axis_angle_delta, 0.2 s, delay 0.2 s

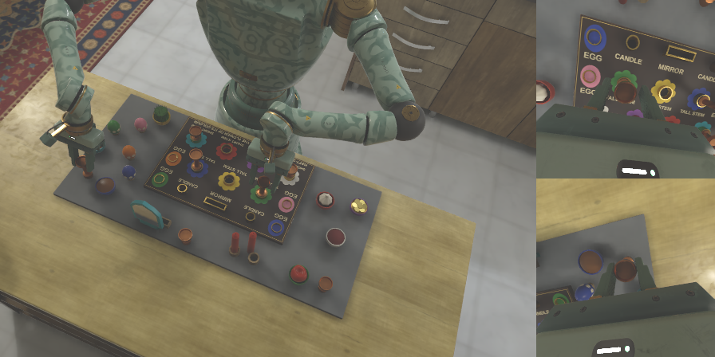R 631 -268 72, 28 0 -96, -1 -100 0, 34. L 494 187 87, 28 0 -96, 0 -100 0, 50. Base. Camera 1069 330 1096, -50 -12 -86, -37 92 9

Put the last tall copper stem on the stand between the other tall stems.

right position: -0.1 0.1 0.8; rotation: -0.07 0.99 0.14 0.3; gripper: 3.1
left position: 0.0 0.0 0.6; rotation: 0.85 -0.46 0.27 0.1
base: 0.0 0.0 0.0
